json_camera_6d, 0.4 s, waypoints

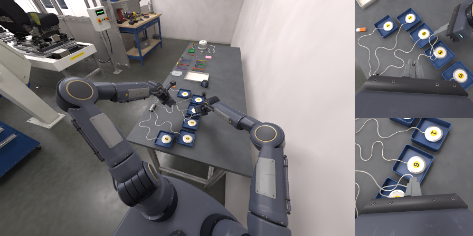R 156 -45 877, -17 17 97, 96 -19 20, 0. L -22 -100 792, 41 22 88, 54 72 -43, 7. Camera 699, 0 -65 -76
{"right": {"position": [0.156, -0.045, 0.877], "rotation": [-0.218, -0.968, 0.126, 0.961, -0.190, 0.202], "gripper": 0.000}, "left": {"position": [-0.022, -0.100, 0.792], "rotation": [0.731, -0.658, -0.180, 0.542, 0.721, -0.432], "gripper": 0.007}}

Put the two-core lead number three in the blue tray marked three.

{"right": {"position": [0.176, -0.024, 0.863], "rotation": [-0.374, -0.920, 0.119, 0.890, -0.320, 0.326], "gripper": 0.000}, "left": {"position": [0.031, -0.051, 0.810], "rotation": [0.793, -0.541, -0.281, 0.379, 0.799, -0.468], "gripper": 0.000}}
